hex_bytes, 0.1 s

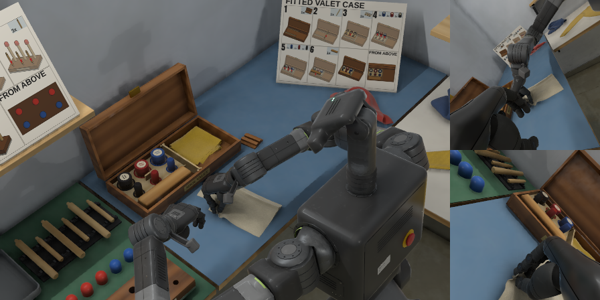R -97 1479 1303, -2 100 2, -90 -2 43, 0, tips 15 35 125, 26 47 124, 5 49 125, -10 40 63, -21 39 57. L -147 1344 1099, 12 97 23, -45 26 -85, 40, tips 15 -19 124, 23 -74 125, 6 -74 125, -10 -40 66, -22 -39 60. Base. Camera 1496, -3 69 72, 100 5 0

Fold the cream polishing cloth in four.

7F38027B2800800800FFD8008008008008008008008008008008008008008008007FB7FF802800800800937800800800800800800800800800800800800800800800800800800
